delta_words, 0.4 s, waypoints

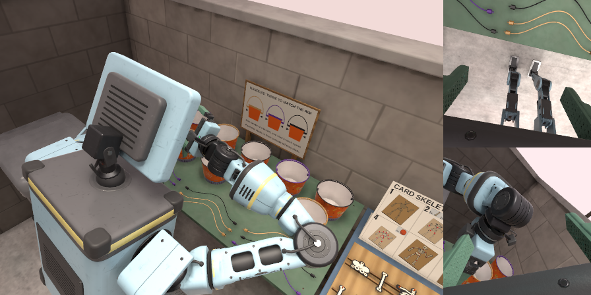R -82 505 732, -54 -3 84, 44 -86 25, 110. L -155 729 862, 0 100 0, 76 0 -65, 110. Base. Camera 1081, 3 64 77, 100 -5 0

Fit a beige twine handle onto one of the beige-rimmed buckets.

R right 41 down 67 away 7 tipnear 33 cw 18 tipleft 26 L right 0
